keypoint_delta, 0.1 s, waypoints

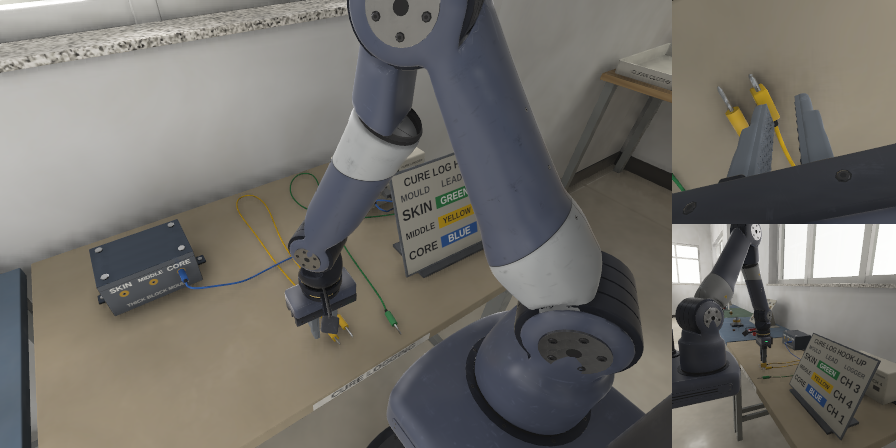R -27 609 405, 0 100 2, -88 1 -47, 20. Base. Camera 645, 0 66 75, 100 1 0

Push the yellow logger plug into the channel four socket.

R506494503509499520475499502 B500500500
